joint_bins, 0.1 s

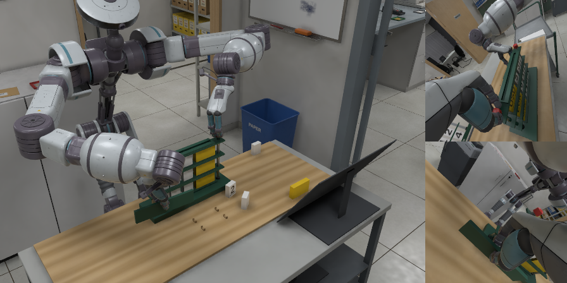R joints 112 34 -91 74 122 -106 -140, 727 -159 119, 0 24 -97, -100 1 0, 3, tips 22 46 153, 30 70 154, 5 69 155. L joints 128 60 -94 122 88 -58 14, 635 142 255, 2 5 -100, -64 77 2, 10, tips 22 -42 153, 30 -72 154, 5 -72 154. Torso joints 455. Base. Camera 1683 -666 988, -69 52 -51, 60 80 0

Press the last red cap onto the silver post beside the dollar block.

128 128 128 128 128 128 128 0 128 128 128 128 128 128 128 128 128 128 128 128 128 128 128 128 0 128 127 128 128 129 128 128 128 128 128 128 128 128
